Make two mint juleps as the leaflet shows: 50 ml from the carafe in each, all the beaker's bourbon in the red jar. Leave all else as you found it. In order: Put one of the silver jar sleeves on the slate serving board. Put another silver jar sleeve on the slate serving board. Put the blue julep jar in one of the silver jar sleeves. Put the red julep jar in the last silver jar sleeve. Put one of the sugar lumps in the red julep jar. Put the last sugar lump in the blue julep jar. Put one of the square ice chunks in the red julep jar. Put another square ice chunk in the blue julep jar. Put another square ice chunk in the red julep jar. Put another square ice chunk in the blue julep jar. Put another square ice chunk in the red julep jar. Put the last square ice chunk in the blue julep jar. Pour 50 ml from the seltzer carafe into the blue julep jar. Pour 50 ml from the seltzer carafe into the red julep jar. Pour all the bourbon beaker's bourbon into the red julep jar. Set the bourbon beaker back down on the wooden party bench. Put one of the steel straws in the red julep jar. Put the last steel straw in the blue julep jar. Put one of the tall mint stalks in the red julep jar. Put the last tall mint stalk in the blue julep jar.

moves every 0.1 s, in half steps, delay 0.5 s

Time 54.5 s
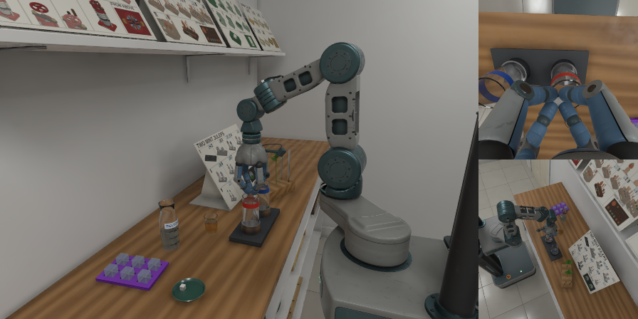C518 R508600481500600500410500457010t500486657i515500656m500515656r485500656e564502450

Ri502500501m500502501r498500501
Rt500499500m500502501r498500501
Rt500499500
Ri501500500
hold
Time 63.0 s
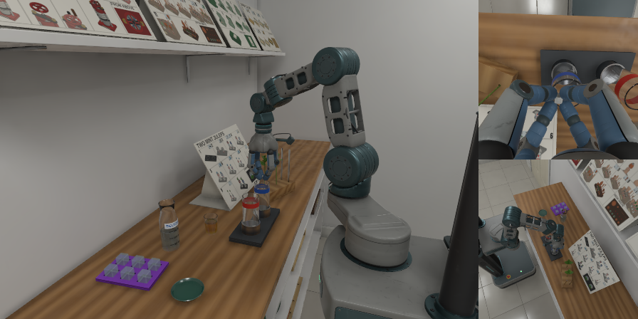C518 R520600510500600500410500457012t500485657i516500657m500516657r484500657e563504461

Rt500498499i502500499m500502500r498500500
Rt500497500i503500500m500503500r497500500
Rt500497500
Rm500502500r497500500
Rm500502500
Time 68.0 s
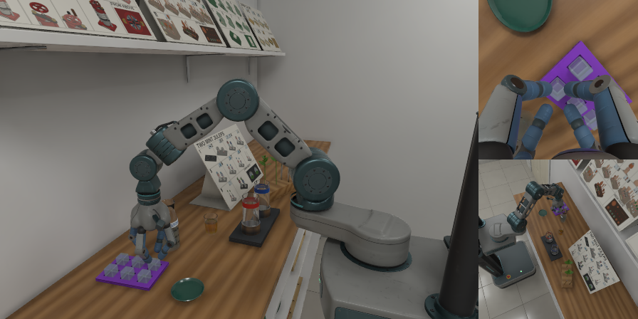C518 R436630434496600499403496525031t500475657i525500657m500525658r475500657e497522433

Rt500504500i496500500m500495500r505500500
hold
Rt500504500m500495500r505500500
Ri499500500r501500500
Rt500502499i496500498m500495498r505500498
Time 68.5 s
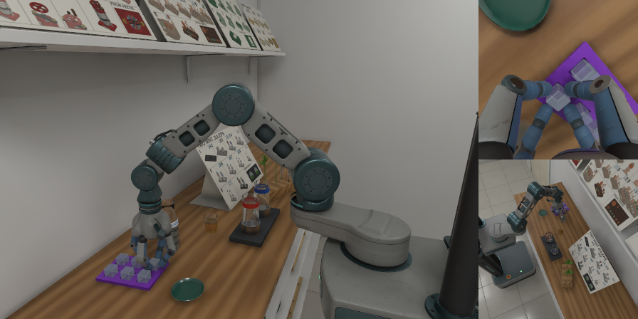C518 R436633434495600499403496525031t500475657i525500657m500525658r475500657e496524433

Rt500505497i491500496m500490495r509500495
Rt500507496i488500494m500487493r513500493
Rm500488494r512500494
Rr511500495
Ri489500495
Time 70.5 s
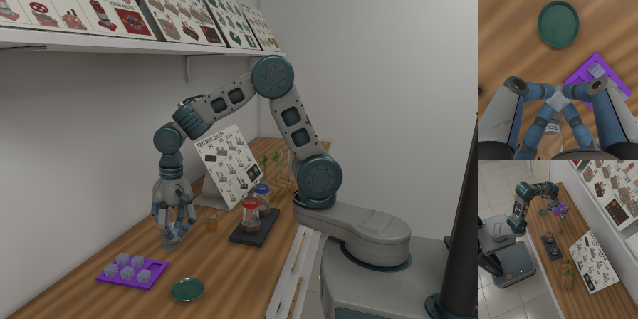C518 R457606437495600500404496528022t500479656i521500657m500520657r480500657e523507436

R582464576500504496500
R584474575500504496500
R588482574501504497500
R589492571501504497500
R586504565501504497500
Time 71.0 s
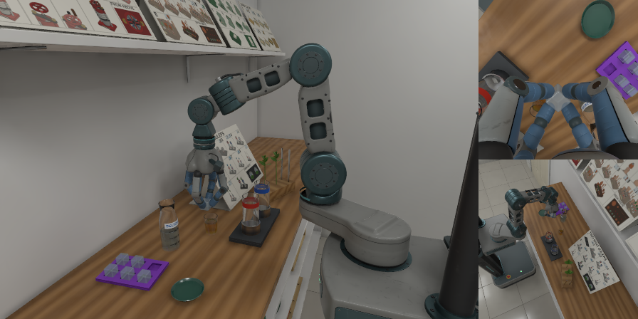C518 R478593455497600500405497531022t500479656i521500657m500520657r480500657e546502442

R567522550498504496500
R545538533t500506498i489499495m501489495r510499496
R521548515501502497500
R509548505
R502532499
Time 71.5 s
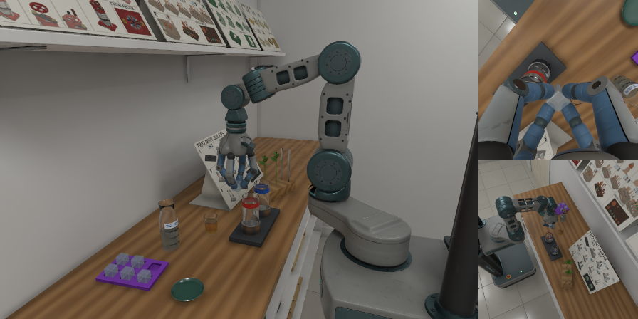C518 R501589473499600500406499534022t500479656i521500657m500520657r480500657e564502444

hold
Ri489499495m501489495r510499495
Ri489499495m501489495r510499495
Ri489499495m501489495r510499495
Rt500503499i494499498m501495498r505499498
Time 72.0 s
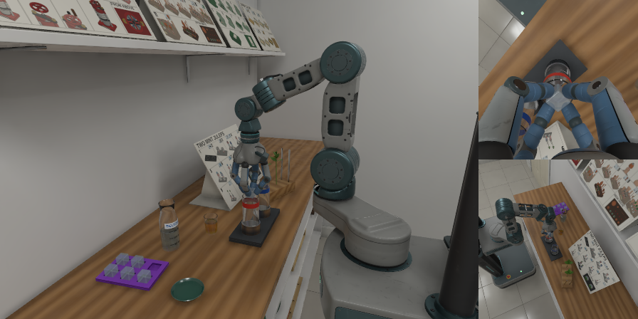C518 R507600477500600500407501536022t500479657i521500657m500520657r480500657e563502446

Rt500501500i499500500m500501500r500500501
Rt500498500i502500500m500502500r498500500
Rt500498500m500502500r498500500
hold
Rm500502500r498500500
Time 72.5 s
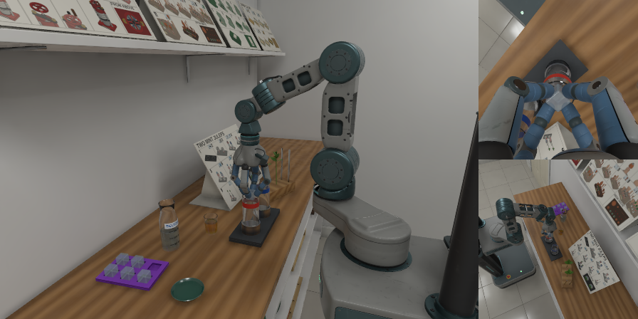C518 R507600477500600500407500536022t500479657i521500657m500520657r480500657e563502446

Rt500499500i501500500
Ri502500500m500502500
Ri502500501r499500500
hold
hold
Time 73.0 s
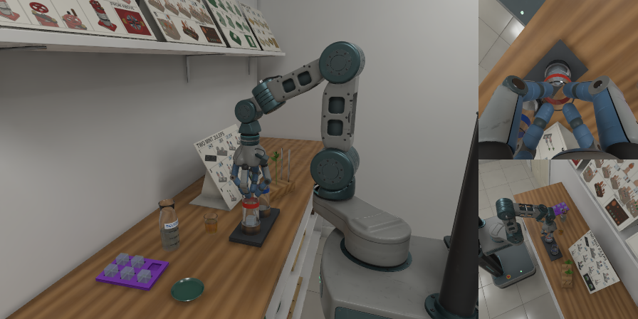C518 R507600477500600500407500536027t500476657i523500657m500523657r477500657e563502446

R497478499t500499500
R493456494
R476454480501498502500
R458468463
R436486447500496500500e470500500
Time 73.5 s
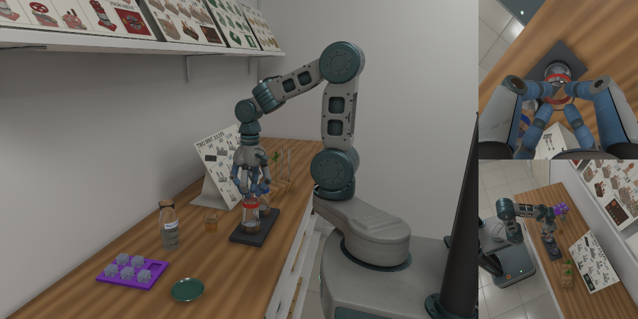C518 R507600477500600500407500536030t500476657i525500658m500525657r475500657e563502446

R422498433
R418510429499496503500
R415516427499496503500
R418522429499496503500
R416524431499496503500
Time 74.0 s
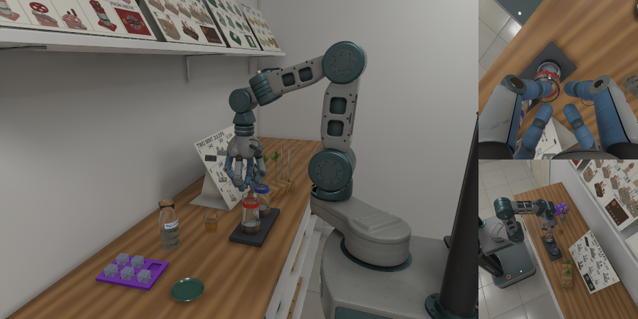C518 R499591470499600501406499534031t500475657i525500658m500525657r475500657e562502444

R417528433500496504500
R416532436502496504500
R416536436
R415538438499496503500
R416540440500496504500
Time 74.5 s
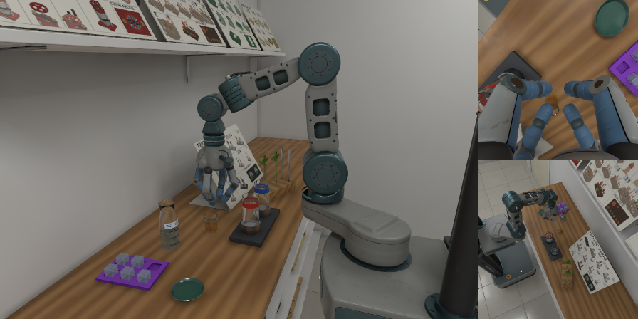C518 R476596452499600500405499531031t500475657i525500658m500525657r475500657e543503441

R416540440500496504500
R416538440500496504500
R419536443
R435528454501496502500
R450520465
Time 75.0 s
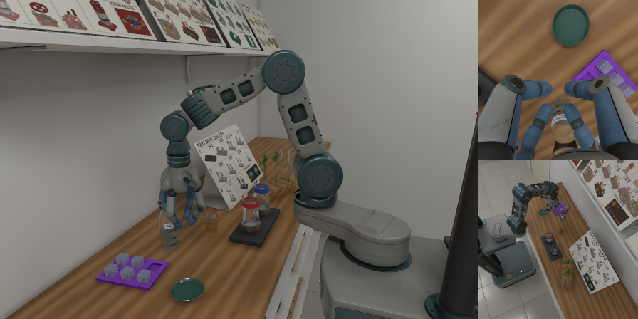C518 R454605435497600500404497528031t500475657i525500658m500525657r475500657e521508434

R472510481
R491504495500500504500
R501500502
hold
hold
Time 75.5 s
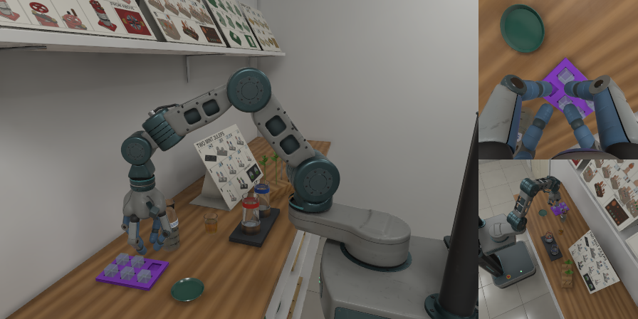C518 R435613422496600501403496525031t500475657i525500658m500525657r475500657e502516426

R498524501
R496550502
R494572501
R496576500
R498566501
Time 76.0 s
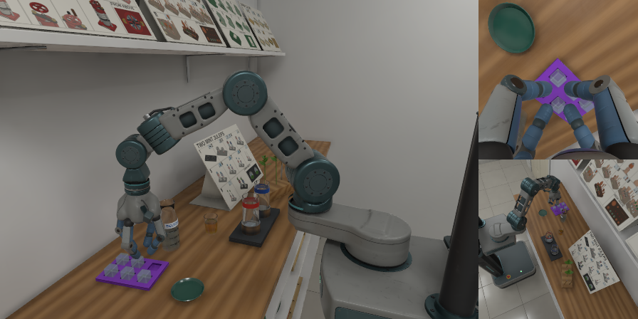C518 R434614421495600501403495525031t500475657i525500658m500525657r475500657e502517425

R500548500
R500526500
hold
hold
hold
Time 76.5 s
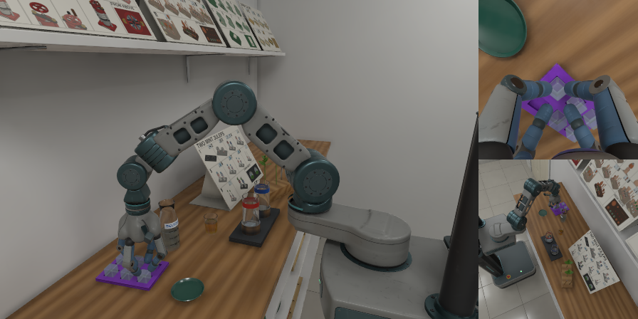C518 R433630421495600501403495525031t500475657i525500658m500525657r475500657e495523425

Rt500504500i494500500m500495500r505500500
hold
Rt500504500r505500500
Ri499500500r500500499
Rt500502499i494500497m500495498r505500497
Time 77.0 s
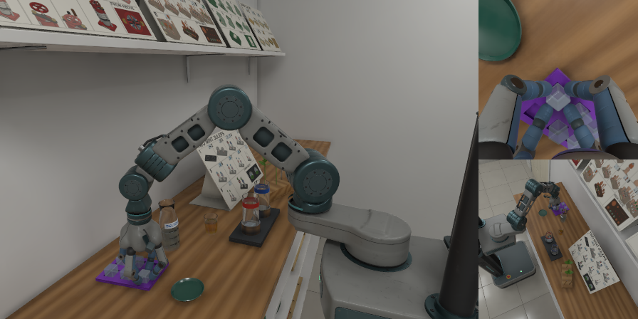C518 R433634421495600501403495525031t500475657i525500658m500525657r475500657e494524425

Rt500505497i489500494m500491495r510500495
Rt500507496i486500493m500487493r514500494
Rm500488494
Ri488500495m500489495
hold
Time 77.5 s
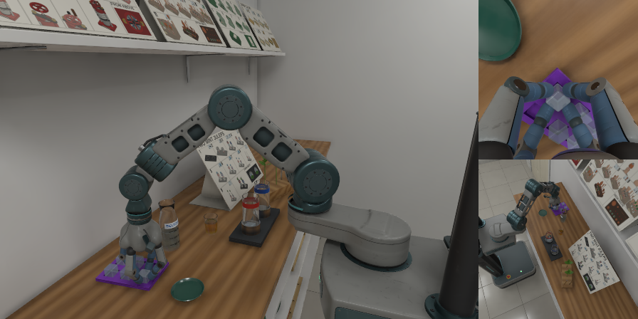C518 R433633421494600501403494525024t500478657i521500658m500521658r478500657e494524425

hold
R500476500
R503452501
R515444511499500498500
R532448523499502498500
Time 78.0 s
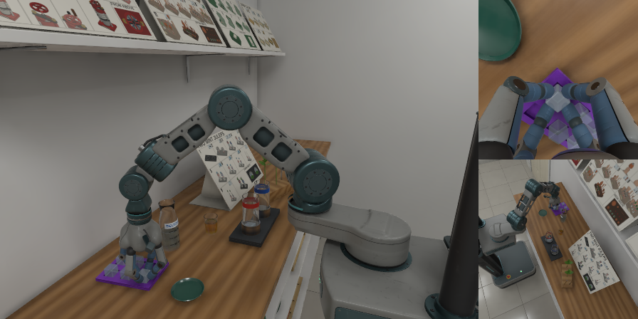C518 R433634421494600501403495525022t500479656i520500657m500520657r479500657e494524425

R551444537
R567438550501504497500
R574438558e581460542
R575440559498502496500
R577442563498502496500
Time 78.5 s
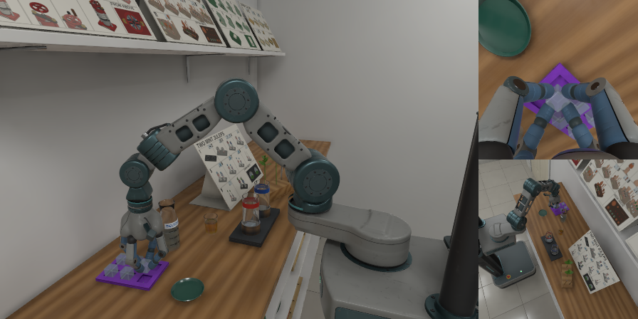C518 R436623424495600500403495526022t500479656i520500657m500520657r479500657e500519427

R577444563498504496500
R576450566501504497500
R576452572501504497500
R576458576
R573462580498502496500
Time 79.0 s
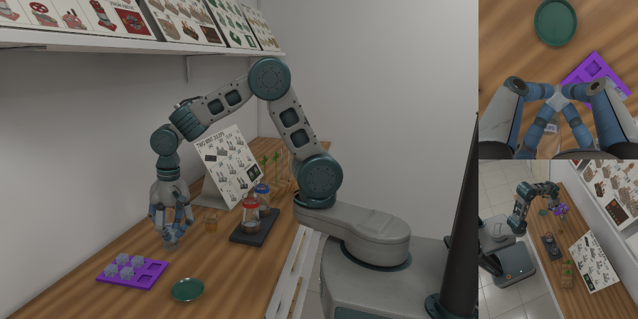C518 R455607438496600500404496528022t500479656i520500657m500520657r479500657e521508436

R573468584500504496500
R571472585
R570478588
R570482588499502498500
R570484588499504498500
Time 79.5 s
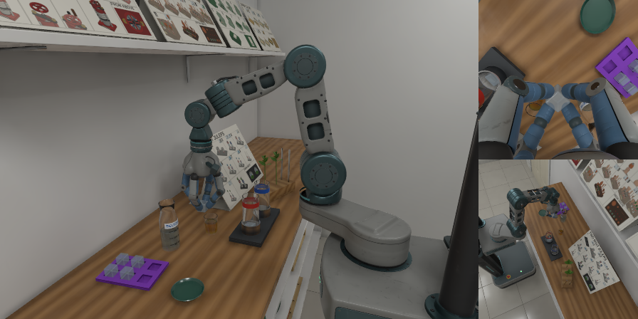C518 R475596456497600500405497530022t500479656i520500657m500520657r479500657e542503443

R572486587501504497500
R573488586501504497500
R575492584
R575502584499502498500
R568512578501502497500
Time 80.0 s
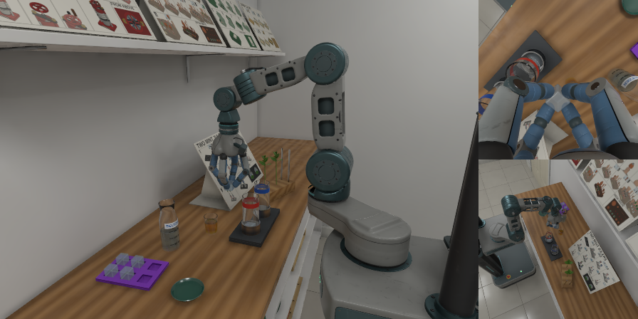C518 R494590479498600500406498533022t500479656i520500657m500520657r479500657e556502447

R552526561501502497500
R533538538
R518548516
R507550506
R500532500
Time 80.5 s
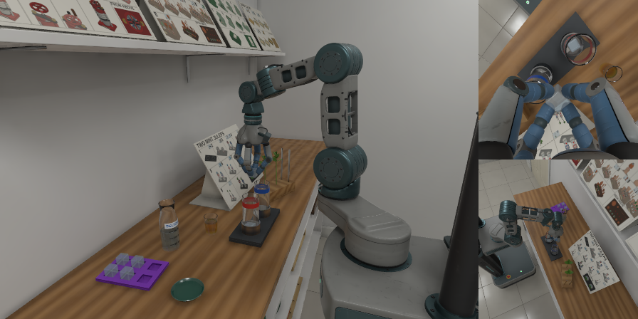C518 R513589501499600500406500535022t500479656i520500657m500520657r479500657e563503453

hold
hold
R502500499
R500500500500502500500
R500500500
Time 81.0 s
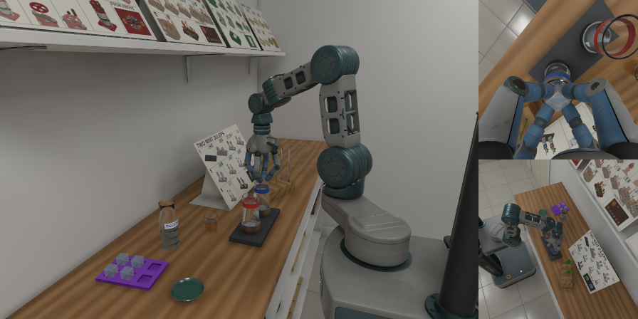C518 R518600506500600500406500535022t500479656i520500657m500520657r479500657e561503458

hold
Rt500503499i494500497m499494497r506500497
Rt500499500i499500500m500499500r499500500
Rt500498500i502500500m500502500r498500500
Ri502500500m500502500
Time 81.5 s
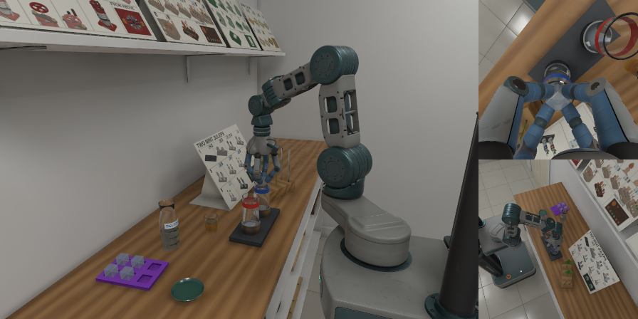C518 R518600506500600500407500536022t500479656i520500657m500520657r479500657e561503458

hold
hold
Ri503500500m500502500r498500500
Rt500499501
Rm500502500
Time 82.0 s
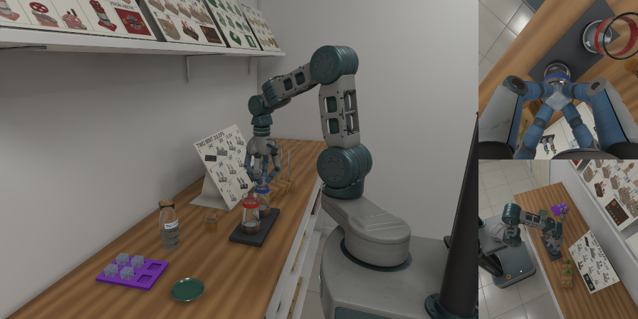C518 R518600506500600500407500536026t500477656i522500658m500522657r477500657e561503458

Rt500499501
Rt500499500
R500496500
R497480499e510500498
R492464492
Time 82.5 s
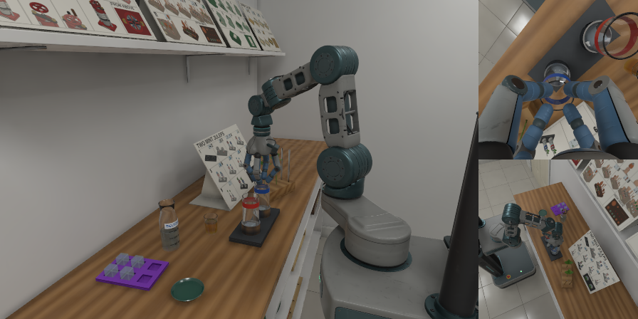C518 R518600506500600500407500536029t500476657i525500658m500524657r475500657e561503458

R473458477
R448462459
R426466442500498500500
R415468434
R412472431
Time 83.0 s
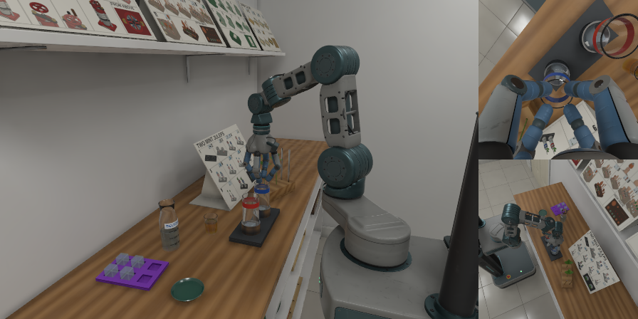C518 R517596505500600500407500536030t500475657i525500658m500524657r475500657e563503457

R409478430498498501500
R408484431497498503500
R408486432
R407490433499498503500
R407496433499496503500
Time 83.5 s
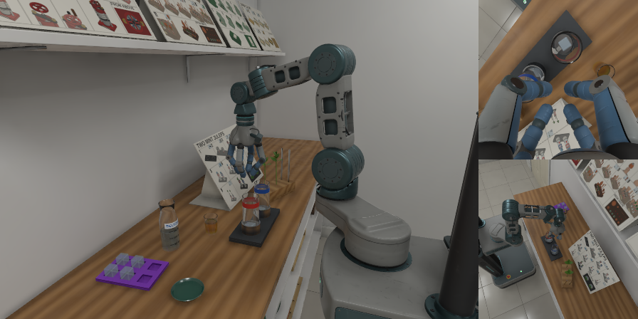C518 R499587491500600500407500536030t500475657i525500658m500524657r475500657e556503451

R407500433497496503500
R407502433
R405506436498498505500
R405512434498496505500
R405516436498496505500
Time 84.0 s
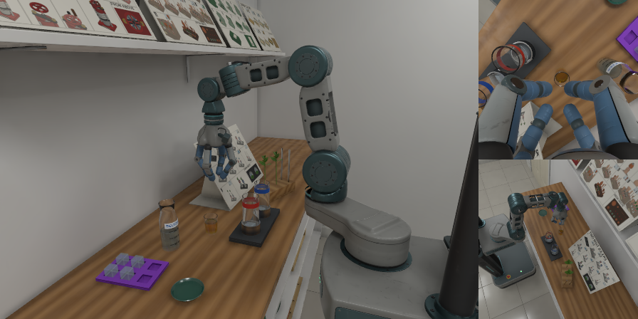C518 R474584473499600499406499534030t500475657i525500658m500524657r475500657e541504448

R406520438498496505500
R406526438498496505500
R410534441498496505500
R417548444498496505500
R430560452498496505500
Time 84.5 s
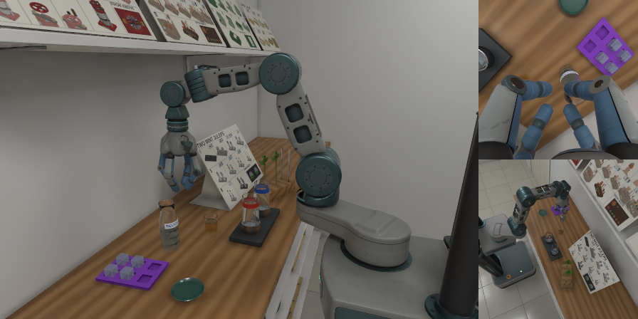C518 R449586456496600497405497531030t500475657i525500658m500525657r475500657e521509443

R455574465498496505500
R481582480499496507500e482524503
R503578492498496505500e498514510
R514562503498498505500
R510536502
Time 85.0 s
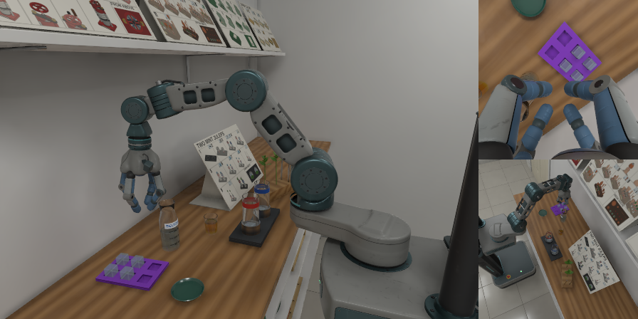C518 R427597441494600495404495528030t500475657i525500658m500525657r475500657e501519437

R505512502
hold
hold
R500500500
R497514499
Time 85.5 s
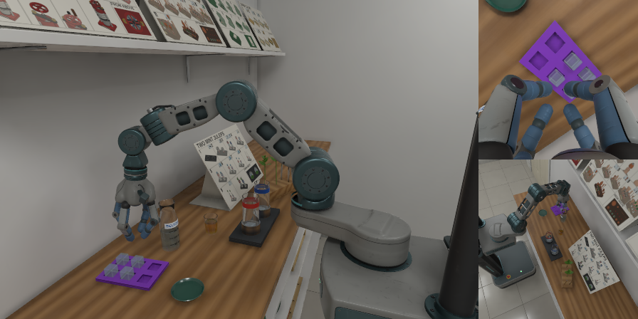C518 R425614438490599493404492526030t500475657i525500658m500525657r475500657e499522438

R495538498
R492560497
R490574498
R492572497
R495558498
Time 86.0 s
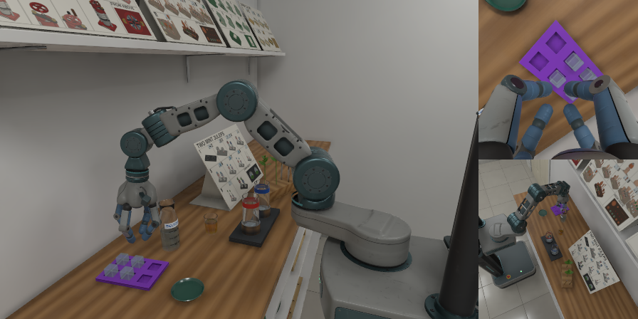C518 R425615438490599493404492526030t500475657i525500658m500525657r475500657e498523438

R499536498
R500516500
hold
R500498500500498500500
Rm500501501
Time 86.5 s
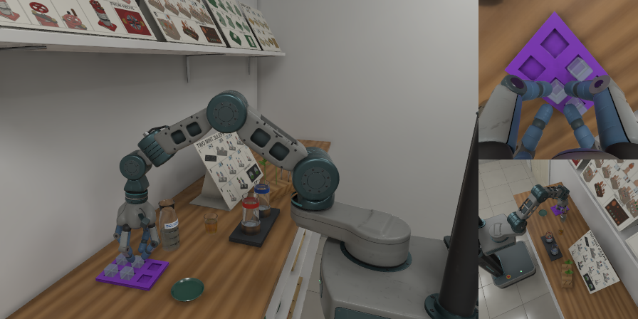C518 R423632438490599493404492526030t500475657i525500658m500525657r475500657e492530438

hold
Rt500504500i495500500m500496500r504500500
Rm500495500
Rt500504500i495500500m500495500r504500500
Rt500499500m500495500r505500500
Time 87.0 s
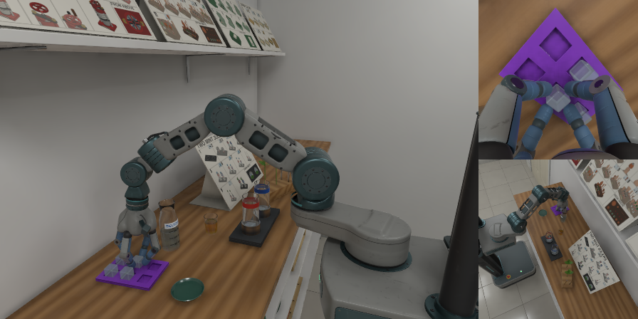C518 R423634438490599493403492525030t500475657i525500658m500525657r475500657e491531438

Rt500502499i495500498m500496498r504500498
Rt500505497i491500495m500492495r508500496
Rt500509496i486500493m500489494r511500494
Ri487500494m500490495
Ri488500495
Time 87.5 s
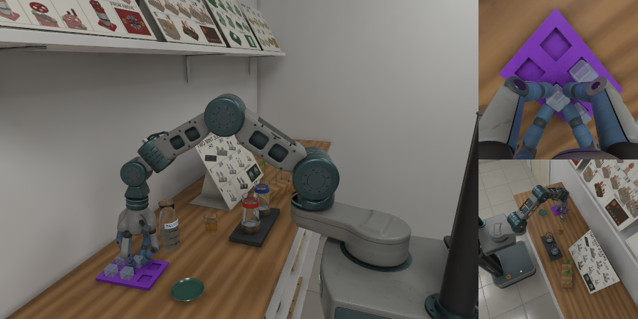C518 R423634438490599493403492525025t500478657i522500658m500522658r478500658e491531438

Rt500507497
hold
hold
R500476500
R501450497
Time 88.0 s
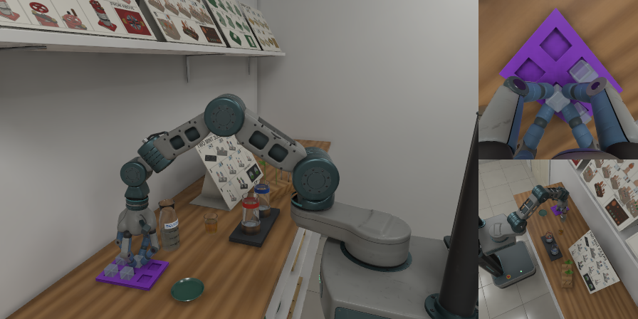C518 R423634438490599493403492525022t500479657i520500657m500520657r479500657e491531438

R506436482500502500500
R510434467
R524426455501502497500
R540418457503502497500
R562420476503502497500
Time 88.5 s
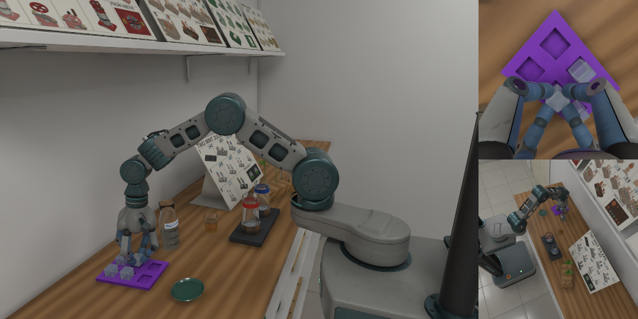C518 R423629437490599493403492525022t500479657i520500657m500520657r479500657e493529437

R575426498500502496500i488499494r511499495
R584436525500504496500i488499494r511499495
R589444541500504496500i488499494r511499495
R591452551502504495500i488499495r511499495
R591458557i488499495r511499495e585474531
